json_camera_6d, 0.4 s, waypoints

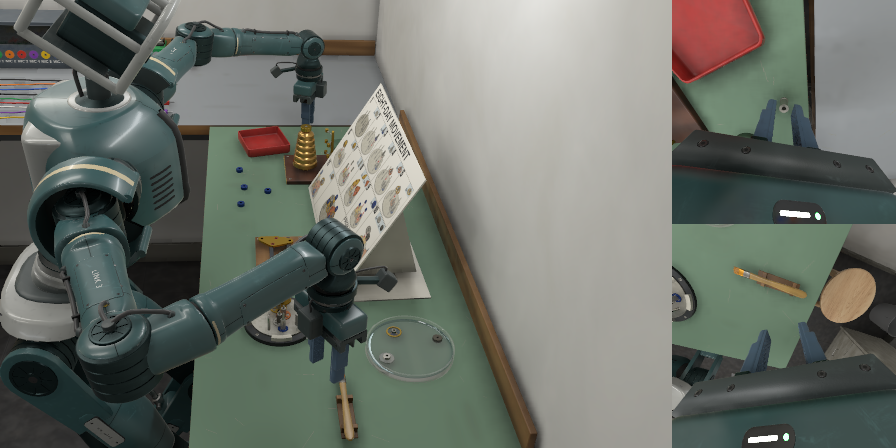R -13 204 1138, -5 83 55, 60 47 -65, 40. L -74 -271 2050, -4 84 55, 28 -52 81, 22. Base. Camera 935, 5 -84 -55
{"right": {"position": [-0.013, 0.204, 1.138], "rotation": [0.798, -0.295, 0.526, 0.601, 0.466, -0.650], "gripper": 0.040}, "left": {"position": [-0.074, -0.271, 2.050], "rotation": [-0.960, -0.184, 0.209, 0.276, -0.516, 0.811], "gripper": 0.022}, "base": [0.000, 0.000, 0.000]}

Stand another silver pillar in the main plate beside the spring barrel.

{"right": {"position": [-0.014, 0.203, 1.138], "rotation": [0.798, -0.295, 0.526, 0.601, 0.466, -0.650], "gripper": 0.040}, "left": {"position": [-0.075, -0.261, 2.056], "rotation": [-0.960, -0.184, 0.209, 0.275, -0.515, 0.812], "gripper": 0.022}, "base": [0.000, 0.000, 0.000]}
